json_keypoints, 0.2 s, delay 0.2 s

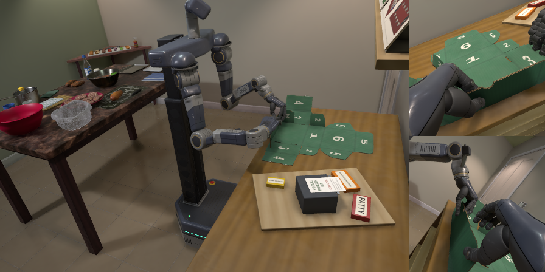R 459 -142 83, 6 67 -74, 7 74 67, 50, tips 16 15 124, 21 79 125, 4 79 125, -12 80 122, -27 82 109. L 454 23 51, 8 -38 -92, -99 4 -10, 0, tips 16 -40 124, 22 -51 126, 4 -51 124, -13 -50 121, -28 -49 109. Base. Camera 781 -1333 752, -44 76 -48, 89 44 -11
{"right": {"points": [452.0, -222.4, 172.4, 456.7, -168.1, 60.0, 461.5, -116.7, 106.5], "thumb": [15.8, 14.6, 124.2], "index": [21.1, 79.2, 125.1], "middle": [3.7, 79.1, 125.4], "ring": [-12.2, 79.6, 121.8], "little": [-27.4, 82.0, 109.2]}, "left": {"points": [445.0, 69.0, 161.1, 444.5, 23.2, 49.8, 464.4, 22.5, 51.8], "thumb": [16.5, -39.6, 124.0], "index": [21.7, -50.8, 125.8], "middle": [4.1, -50.7, 123.7], "ring": [-12.7, -49.8, 121.4], "little": [-27.6, -49.2, 109.1]}, "base": [0.0, 0.0, 0.000]}

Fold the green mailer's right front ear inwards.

{"right": {"points": [492.5, -182.8, 170.4, 497.3, -128.5, 58.0, 502.1, -76.9, 104.8], "thumb": [15.0, 14.6, 124.0], "index": [21.0, 79.3, 125.0], "middle": [4.1, 79.2, 125.0], "ring": [-12.1, 79.5, 121.9], "little": [-27.2, 81.8, 109.2]}, "left": {"points": [446.4, 68.2, 148.5, 443.8, 23.1, 36.9, 463.7, 22.5, 38.4], "thumb": [21.4, -79.6, 100.0], "index": [17.8, -24.4, 112.0], "middle": [4.8, -41.8, 118.5], "ring": [-11.7, -44.6, 118.9], "little": [-27.2, -47.2, 108.4]}}
